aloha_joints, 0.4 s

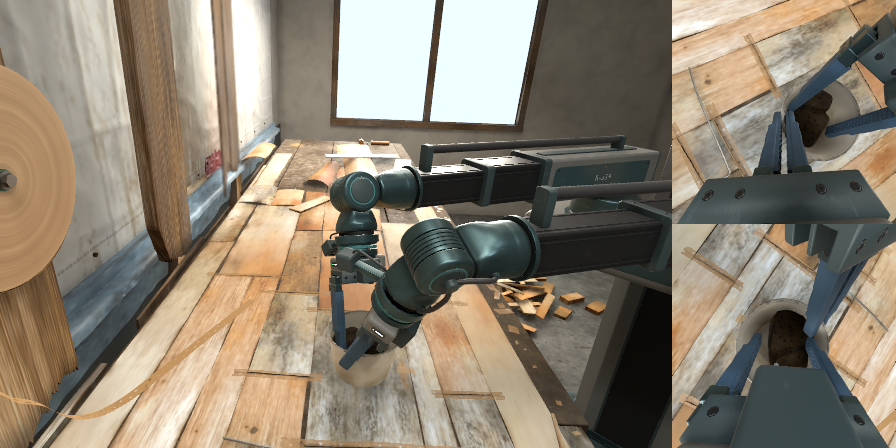R joints 21 104 114 24 -86 -96, 678 -311 54, 21 35 -91, 95 -30 11, 65. L joints -27 187 169 26 -76 -43, 725 -294 64, 1 -49 -87, -92 -34 18, 5. Torso joints 563. Camera 1085 32 467, -65 -66 -37, -72 69 4
[-0.478, 0.187, 0.169, 0.456, -1.332, -0.754, 0.06, 0.370, 0.104, 0.114, 0.417, -1.498, -1.672, 0.82, 0.563]

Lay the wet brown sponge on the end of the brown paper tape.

[-0.479, 0.186, 0.168, 0.456, -1.331, -0.760, 0.00, 0.344, 0.105, 0.114, 0.347, -1.486, -1.636, 0.78, 0.562]
